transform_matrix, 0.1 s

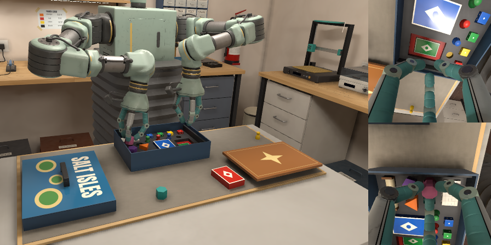R 366 -199 73, 5 -20 -98, -79 59 -16, 24, tips 0 -19 146, 17 10 147, -18 10 147. L 434 -14 124, 1 0 -100, -79 -61 0, 19, tips 0 17 147, 15 -8 147, -15 -9 146. Base. Camera 1250 -615 501, -76 54 -36, 56 82 6
right matrix: -0.609 -0.791 0.051 0.366 -0.782 0.589 -0.203 -0.199 0.131 -0.164 -0.978 0.073; gripper: 0.024; thumb: 0.000 -0.019 0.146; index: 0.017 0.010 0.147; middle: -0.018 0.010 0.147
left matrix: 0.607 -0.795 0.006 0.434 -0.795 -0.607 -0.003 -0.014 0.006 -0.003 -1.000 0.124; gripper: 0.019; thumb: 0.000 0.017 0.147; index: 0.015 -0.008 0.147; middle: -0.015 -0.009 0.146
base: 0.000 0.000 0.000

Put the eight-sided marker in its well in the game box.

right matrix: -0.619 -0.784 0.048 0.367 -0.774 0.599 -0.203 -0.200 0.131 -0.163 -0.978 0.070; gripper: 0.009; thumb: 0.000 -0.015 0.145; index: 0.012 0.007 0.144; middle: -0.012 0.007 0.144
left matrix: 0.607 -0.795 0.005 0.435 -0.795 -0.607 -0.003 -0.013 0.006 -0.002 -1.000 0.124; gripper: 0.018; middle: -0.014 -0.008 0.146
